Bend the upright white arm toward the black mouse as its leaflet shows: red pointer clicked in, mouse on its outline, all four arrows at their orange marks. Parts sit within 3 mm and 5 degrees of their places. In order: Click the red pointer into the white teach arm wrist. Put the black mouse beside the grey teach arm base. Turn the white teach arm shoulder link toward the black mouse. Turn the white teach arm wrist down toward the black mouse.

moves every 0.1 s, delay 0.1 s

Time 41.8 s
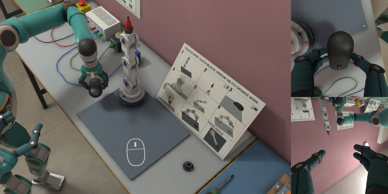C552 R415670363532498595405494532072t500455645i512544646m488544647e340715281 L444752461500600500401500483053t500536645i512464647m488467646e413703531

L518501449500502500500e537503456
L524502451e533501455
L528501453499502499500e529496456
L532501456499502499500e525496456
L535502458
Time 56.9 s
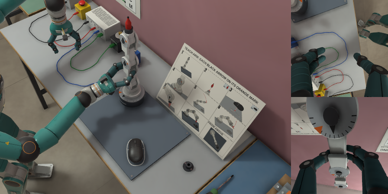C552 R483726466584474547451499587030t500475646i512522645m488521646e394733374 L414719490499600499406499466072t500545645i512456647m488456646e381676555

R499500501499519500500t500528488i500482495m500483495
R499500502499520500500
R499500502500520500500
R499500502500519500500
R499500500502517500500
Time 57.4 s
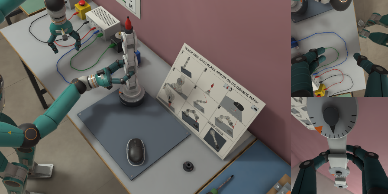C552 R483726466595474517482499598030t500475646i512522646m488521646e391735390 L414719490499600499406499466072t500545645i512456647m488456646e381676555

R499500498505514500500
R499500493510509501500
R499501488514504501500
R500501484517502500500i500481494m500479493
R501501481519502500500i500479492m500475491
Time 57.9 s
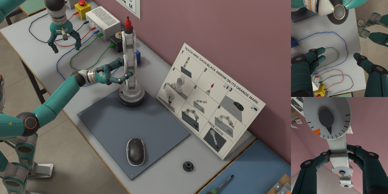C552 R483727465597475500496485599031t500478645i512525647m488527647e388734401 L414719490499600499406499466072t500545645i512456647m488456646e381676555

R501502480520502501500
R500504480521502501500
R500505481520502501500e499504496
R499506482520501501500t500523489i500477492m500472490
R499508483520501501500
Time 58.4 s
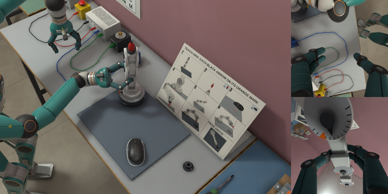C552 R484728458597477493496454589031t500479645i512525647m488528647e387736400 L414719490499600499406499466072t500545645i512456647m488456646e381676555

R499509483520501501500
R499510484520501501500
R499511485520500501500
R499511486520500501500
R499512487519500501500
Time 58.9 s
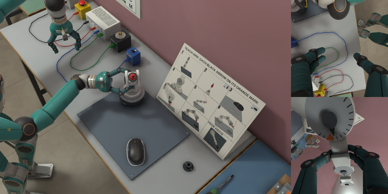C552 R484732453598482487496427569030t500479644i512525647m488528647e385738399 L414719490499600499406499466072t500545645i512456647m488456646e381676555

R499510490515500501500t500521490i500476491
R499508492511500501500
hold
R498505495
hold
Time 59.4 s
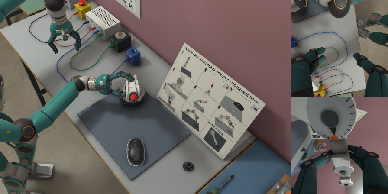C552 R485735450598486484497416554030t500479644i512526647m488528647e383740398 L414719490499600499406499466072t500545645i512456647m488456646e381676555

hold
hold
R499504497503501500500
R499504496504501500500
R499505496504500500500
R499506495505500500500
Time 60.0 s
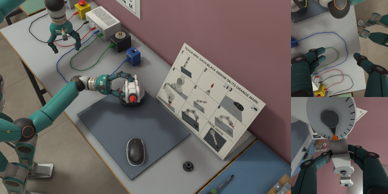C552 R484735450598486484497415553030t500479644i512526647m488528647e383740399 L414719490499600499406499466072t500545645i512456647m488456646e381676555

R499505496505500500500
R499505496t500520492i500475491m500471489
R499504497502500500500
hold
hold
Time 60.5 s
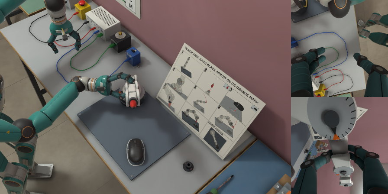C552 R484736449598487483497413549030t500479644i512526647m488528647e383741399 L414719490499600499406499466072t500545645i512456647m488456646e381676555

Rt500511497i500487497m500485496
R499503498t500501500i500500501m500499500
R498502499t500499500i500501500m500501500
R497501500500500500500t500497499i500502499m500502499e501500497
R490500501498500500500t500496500i500502499m500502500
R482500502497499500500t500490500i500506499m500506499
R474499501496499499500t500482501i500514499m500513499
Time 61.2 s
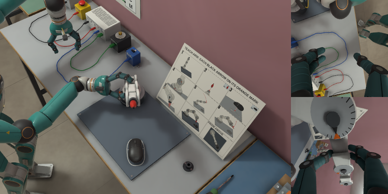C552 R482736449598488483497413550037t500476644i512529647m488531647e383741398 L414719490499600499406499466072t500545645i512456647m488456646e381676555

R472496497495499499500t500482501
R480490487495499499500m500507500
R490483476m500502500
R498478467e502506468
R502475463e505503466
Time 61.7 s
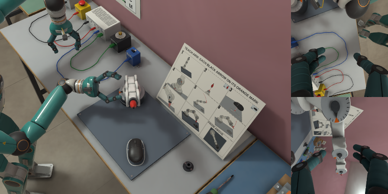C552 R471732444598486486496417556069t500456645i512542646m488543647e377750388 L414719490499600499406499466072t500545645i512456647m488456646e381676555

R504473460500500500500
R504473460
R504472461
R504473462
R507476464
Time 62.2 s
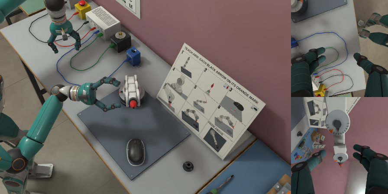C552 R472717424598486486496417556070t500456645i512543646m488543647e379751370 L414719490499600499406499466072t500545645i512456647m488456646e381676555

R511479468
R519484478
R525489487
R527493492
R524496496
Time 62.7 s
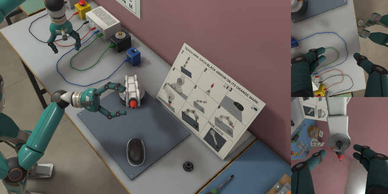C552 R480707409598485486495417556070t500456645i512543646m488543647e383746361 L414719490499600499406499466072t500545645i512456647m488456646e381676555

R516498498
R508499499
hold
R501500500
hold
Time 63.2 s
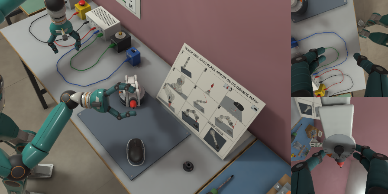C552 R488706408598485486495417556070t500456645i512543646m488543647e387743362 L414719490499600499406499466072t500545645i512456647m488456646e381676555

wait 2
R499500501t500509500i500491500m500492500
R499500502500499500500t500512500i500488500m500488500
R499500501t500512500i500488500m500488500
Rt500512500i500488500m500488500
Rt500512500i500488500m500487500
Rt500511500i500488500m500488500
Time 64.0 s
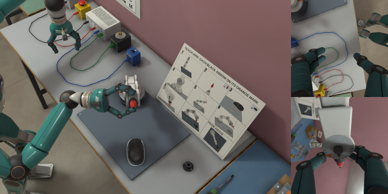C552 R487706408598485487495417556044t500469646i512530646m488530647e387743362 L414719490499600499406499466072t500545645i512456647m488456646e381676555

Rt500506498i500496499m500495498
Rt500515494i500490496m500491496
Rt500524489i500483493m500484493
R500503498503500500500t500525489i500481493m500483494
R500508496507500500500t500526489i500479493m500481494
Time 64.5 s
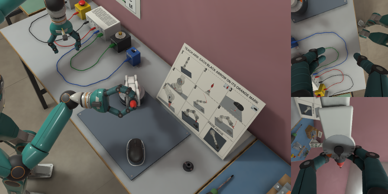C552 R488706408598485487495417556030t500476645i512524646m488522646e387743362 L414719490499600499406499466072t500545645i512456647m488456646e381676555

R500515493512501501500
R500520491516500502500
R500523491518500502500
R500524492518500502500
R500524494518500503500
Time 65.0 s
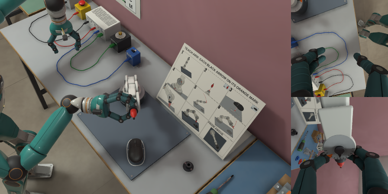C552 R488713404598489484496407536029t500477645i512524646m488523646e382747363 L414719490499600499406499466072t500545645i512456647m488456646e381676555

R500524496518500503500
R500525498518500502500
R499525499518500502500
R499525501518500503500
R499524503518500502500
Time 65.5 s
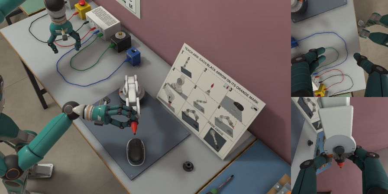C552 R488726401598498482498400503029t500477645i512524646m488523646e376753367 L414719490499600499406499466072t500545645i512456647m488456646e381676555

R499524505518500502500
R499522506518500502500
R499516506519500502500
R499511505519500503500
R499507505518499503500
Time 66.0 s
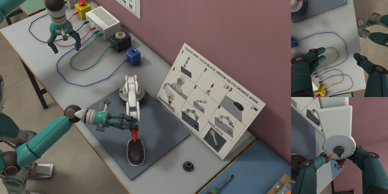C552 R488737402598506482501405470029t500477645i512524646m488523646e371757373 L414719490499600499406499466072t500545645i512456647m488456646e381676555

R499505505518499502500
R499504505518500502500
R499504505519500502500
R499504505519499502500
R499503505518499502500
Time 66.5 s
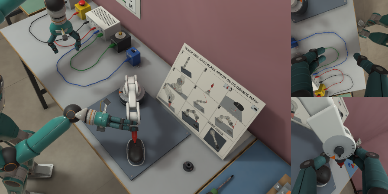C552 R488740404598514486503420440029t500477645i512524646m488523646e369758378 L414719490499600499406499466072t500545645i512456647m488456646e381676555

R499503506518500502500
R499503506518500502500
R499502506518499502500
R499502506519499502500
R499502506518499502500
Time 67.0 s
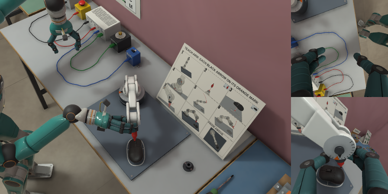C552 R488742406598521492505444418029t500477645i512524646m488523646e367758382 L414719490499600499406499466072t500545645i512456647m488456646e381676555

R499501506517500502500
R499501506513500501500
R499500505509499501500
hold
R499500503502499500500
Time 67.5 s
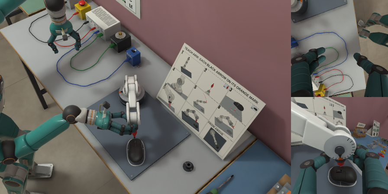C552 R488743407597524498506467406029t500478645i512524646m488523646e366759385 L414719490499600499406499466072t500545645i512456647m488456646e381676555

hold
hold
R499499502t500524490i500477492
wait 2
R500499502499499500500
R500499502498499500500
R500499501496499500500
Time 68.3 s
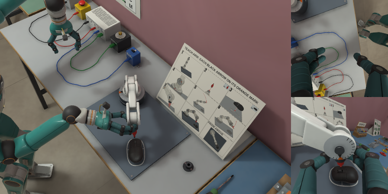C552 R488743408597524498506469405029t500477645i512524646m488523646e366759385 L414719490499600499406499466072t500545645i512456647m488456646e381676555

R501499501495499500500
R501499501496499500500
R500499501497499500500
hold
hold
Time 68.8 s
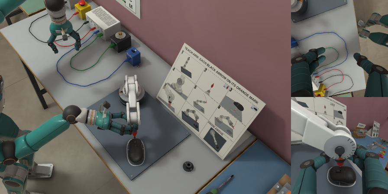C552 R488743407597524497506463407029t500477645i512524646m488522646e367758384 L414719490499600499406499466072t500545645i512456647m488456646e381676555

R500499502499499500500
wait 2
Rt500513496i500488497m500490498
Rt500499500i500499500m500499500
Rt500499500i500501500m500501500
Rt500498500i500502500m500502500
Rt500497500i500503500m500503500
Rt500492500i500507500m500508500
Rt500484500i500517499m500518499
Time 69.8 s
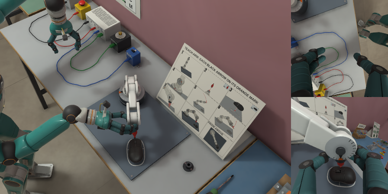C552 R488742408597524498507462408037t500474645i512529647m488527647e367758384 L414719490499600499406499466072t500545645i512456647m488456646e381676555

Rt500484500
Ri500509500m500510500
hold
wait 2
R499500499
R496499499
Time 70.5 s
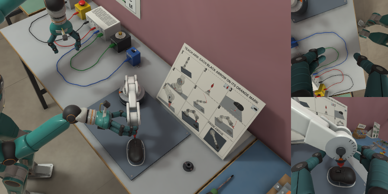C552 R488742408597524498507462408070t500456645i512543647m488543647e367758384 L414719490499600499406499466072t500545645i512456647m488456646e381676555

R489498500
R480496500501501500500
R472492500
R466488501
R464483501e478508505
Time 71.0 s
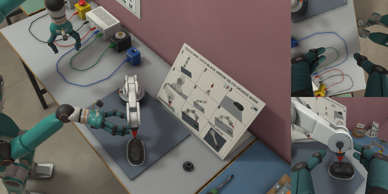C552 R480741407597524497506463407070t500456645i512543647m488543647e361761384 L414719490499600499406499466072t500545645i512456647m488456646e381676555

R464478501e481506507
R466475501e486504507
R469476501
R476479500
R484486500
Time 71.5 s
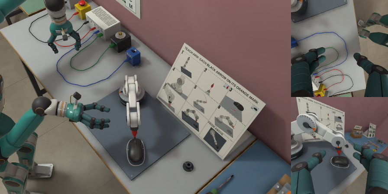C552 R461729408597524497506463407070t500456645i512543647m488543647e352765387 L414719490499600499406499466072t500545645i512456647m488456646e381676555

R491492500
hold
hold
hold
hold
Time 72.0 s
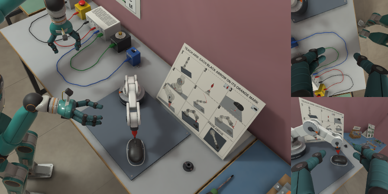C552 R456725408597524497506463407070t500456645i512543647m488543647e351765388 L414719490499600499406499466072t500545645i512456647m488456646e381676555

hold
hold
hold
hold
hold
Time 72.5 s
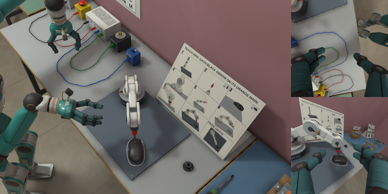C552 R456725408597524497506463407070t500456645i512543647m488543647e351765388 L414719490499600499406499466072t500545645i512456647m488456646e381676555

hold
hold
hold
hold
hold
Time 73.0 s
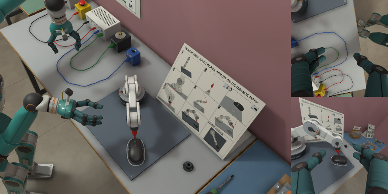C552 R456725408597524497506463407070t500456645i512543647m488543647e351765388 L414719490499600499406499466072t500545645i512456647m488456646e381676555

done
